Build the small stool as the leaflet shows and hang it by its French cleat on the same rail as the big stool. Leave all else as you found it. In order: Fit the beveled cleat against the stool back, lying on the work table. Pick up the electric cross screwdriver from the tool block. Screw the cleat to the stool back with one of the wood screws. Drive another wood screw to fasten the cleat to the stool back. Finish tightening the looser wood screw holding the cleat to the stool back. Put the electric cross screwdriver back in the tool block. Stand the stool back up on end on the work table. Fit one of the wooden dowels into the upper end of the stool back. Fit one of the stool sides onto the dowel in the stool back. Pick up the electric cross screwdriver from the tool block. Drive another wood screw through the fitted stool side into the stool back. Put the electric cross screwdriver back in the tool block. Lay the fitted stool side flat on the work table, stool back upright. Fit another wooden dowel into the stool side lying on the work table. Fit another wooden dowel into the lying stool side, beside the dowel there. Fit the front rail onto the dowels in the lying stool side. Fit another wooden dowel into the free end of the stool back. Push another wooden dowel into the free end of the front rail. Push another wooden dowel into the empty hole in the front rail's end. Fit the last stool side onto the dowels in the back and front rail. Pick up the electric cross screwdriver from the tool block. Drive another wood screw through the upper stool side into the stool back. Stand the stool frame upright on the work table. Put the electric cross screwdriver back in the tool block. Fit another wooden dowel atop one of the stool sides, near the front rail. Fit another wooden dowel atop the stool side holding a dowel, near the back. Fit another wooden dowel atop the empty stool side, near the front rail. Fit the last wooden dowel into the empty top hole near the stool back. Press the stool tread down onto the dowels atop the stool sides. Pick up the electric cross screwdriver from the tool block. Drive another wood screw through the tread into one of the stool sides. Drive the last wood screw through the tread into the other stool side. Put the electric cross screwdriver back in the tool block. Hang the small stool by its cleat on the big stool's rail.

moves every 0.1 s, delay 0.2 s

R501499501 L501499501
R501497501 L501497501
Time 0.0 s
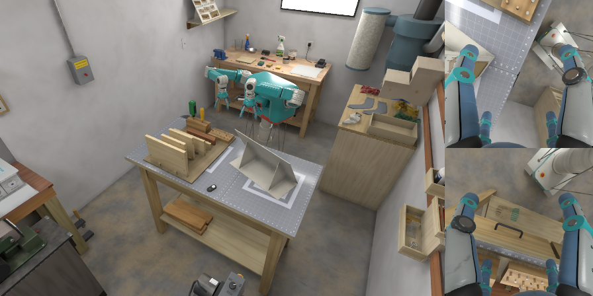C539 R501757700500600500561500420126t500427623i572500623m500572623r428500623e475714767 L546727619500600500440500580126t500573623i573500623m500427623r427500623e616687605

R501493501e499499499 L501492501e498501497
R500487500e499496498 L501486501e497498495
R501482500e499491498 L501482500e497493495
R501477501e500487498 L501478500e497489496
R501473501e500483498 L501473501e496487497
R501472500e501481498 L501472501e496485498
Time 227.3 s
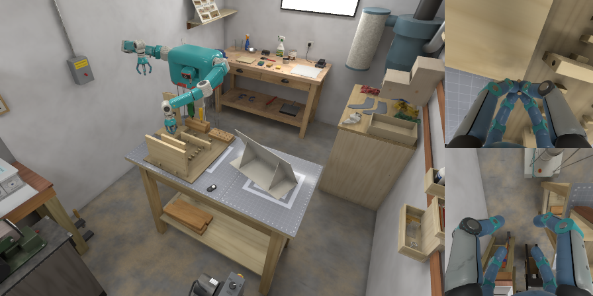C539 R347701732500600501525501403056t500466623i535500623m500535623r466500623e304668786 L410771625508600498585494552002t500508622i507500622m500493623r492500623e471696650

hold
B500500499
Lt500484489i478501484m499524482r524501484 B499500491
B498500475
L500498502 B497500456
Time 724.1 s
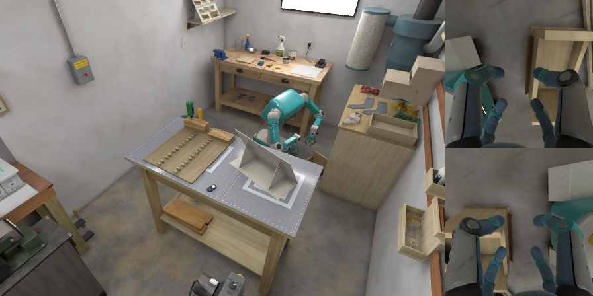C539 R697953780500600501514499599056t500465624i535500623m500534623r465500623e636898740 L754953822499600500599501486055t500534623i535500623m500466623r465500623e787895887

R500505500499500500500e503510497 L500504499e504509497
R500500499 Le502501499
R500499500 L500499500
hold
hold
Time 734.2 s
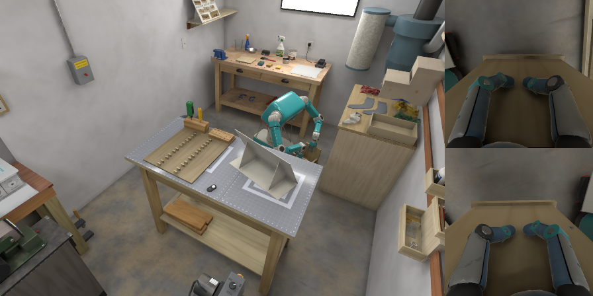C539 R709969766500600500502500600021t500484622i517500622m500518623r481500623e644904737 L760969815500600499600500499021t500516622i518500622m500482622r482500623e785905883

R500495500501500500500
Lt500472479
hold
R500495501
R500500501 L500497501
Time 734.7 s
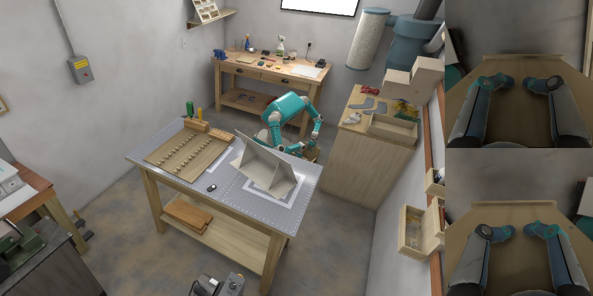C539 R708968766500600500500500600021t500484622i517500622m500518623r481500623e643903736 L757968815500600499600500500021t500517622i518500622m500482622r482500623e784906883

R500506501 L500500501
R500515500 L500509500
R499522500 L499519499
R499526500 L499525500
R499526500 L499525500
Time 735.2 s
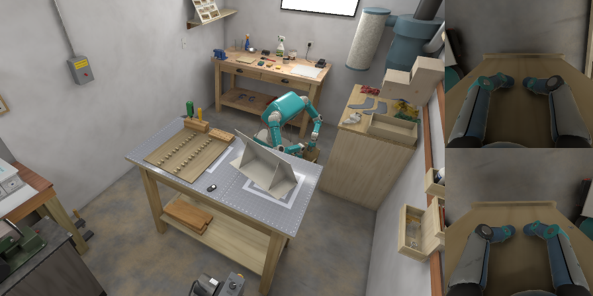C539 R708974766501600501500499600021t500484622i517500622m500518623r481500623e642904738 L758972816500600500600500500021t500516622i518500622m500482623r482500623e784907883

R500526500 L500525500
R500526500 L500525500
R500520501 L500520500
R499513500 L500512500
R500505500 L500504500t500473480m499540462
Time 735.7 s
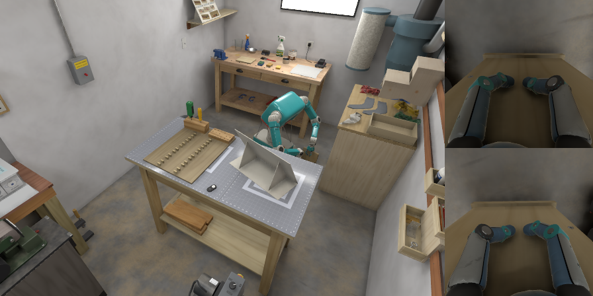C539 R708991766501600501499499600021t500484622i517500622m500518623r481500623e643909743 L758989816500600500600500500021t500516622i518500622m500482623r482500623e778911881

hold
Rt500529477i459501462m499457459r542501461
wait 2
R500497500i459501462m499457459r542501461 L500497500
R500499500i459501462m499457459r542501461 L500499500
R500501500t500529478i459501462m499457459r542501461 L500500500
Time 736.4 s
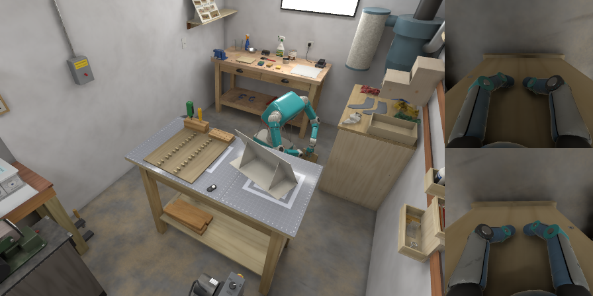C539 R708994766501600501499499600021t500484622i517500622m500518623r481500623e644911745 L757992816500600500600500500021t500516622i518500622m500482623r482500623e776912881

R500501500i459501462m499457459r542501461 L500501500
R500501500i459501462m499457459r542501461 L500501500
R500501500i459501462m499457459r542501461 L500501500
R500501501i459501462m499457459r542501460 L500501500
R500501501i459501462m499457459r542501460 L500502501
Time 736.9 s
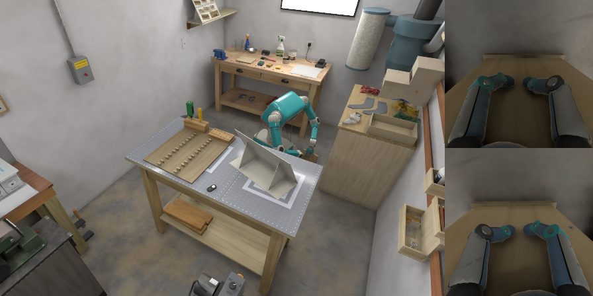C539 R708996766501600501499499600021t500484622i517500622m500518623r481500623e645912746 L757994815500600500600500500021t500516622i518500622m500482622r482500623e775913880

R500495500500500500500i459501462m499457459r542501461 L500496500
R500495501i459501462m499457459r542501461 L500496501t500473481i461499465m499540462r541500460
Ri459501462m499457459r542501460 Lm499540462
Ri459501462m499457459r542501460 Lm499540462
Ri459501462m499457459r542501460 Lm499540462
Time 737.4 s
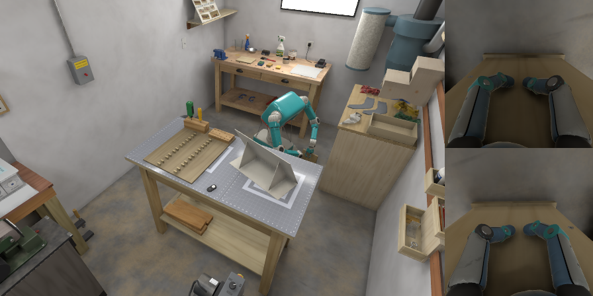C539 R708997766501600501499499600021t500484622i517500622m500518623r481500623e645912746 L757994815500600500600500500021t500516622i518500622m500482622r482500623e775913880

Ri459502462m499457459r542501460 Li461499465m499540462
R500496500499500501500i459502462m499457459r542501460 Li461499465m499540462
Ri459502462m499457459r542502460 L500497500i461499465m499540461
R500497500i459502462m499457459r542502461 L500500500t500477485i465499472m499537469r538499468
Ri459502462m499457459r542502461 Lt500489495i483500491m499518490r519500490
Ri459502462m499457459r542502461 Lt500501500i501500500m500499500r499500500
Ri459502462m499457459r542502460 Lt500502500i502500500m500498500r498500500
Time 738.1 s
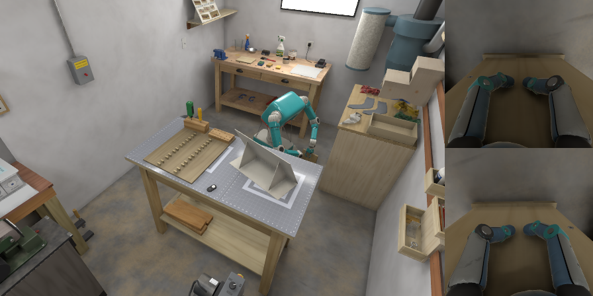C539 R708997766501600501499499600021t500484622i517500622m500518623r481500623e645912746 L757994815500600500600500500021t500517622i518500622m500482622r482500623e775913880

Ri459502462m499457459r542502460 Lt500503500i503500500m500497500r497500500
Ri459502462m499457459r542502460 Lt500503500i503500500m500497500r497500500
Ri459502462m499457459r542502460
Ri459502462m499457459r542502460 Li502500500m500498500r498500500
Ri459502462m499457459r542502460 Li501500500m500499500r499500500
